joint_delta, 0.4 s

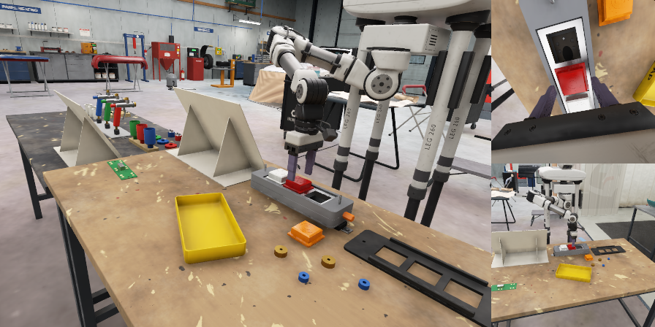R joints 63 108 -102 131 -84 70 -27, 605 -1 102, 1 0 -100, 100 3 1, 67. Torso joints 681. Base. Camera 1220 461 407, -62 -70 -36, -76 65 6

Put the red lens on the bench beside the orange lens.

R490483465498466486511500
